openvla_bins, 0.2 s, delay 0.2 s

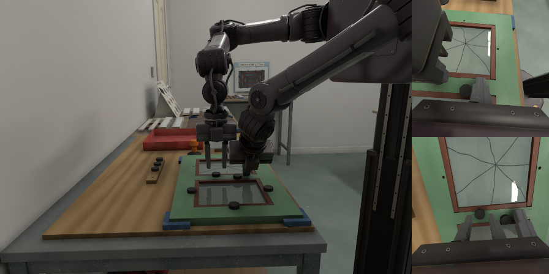R 31 78 803, 2 97 23, 100 -2 1, 34. L 117 99 802, 0 62 79, 100 -1 1, 0. Camera 330, -2 -97 -23

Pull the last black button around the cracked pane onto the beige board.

127 129 128 128 128 128 79 128 128 128 128 128 128 1
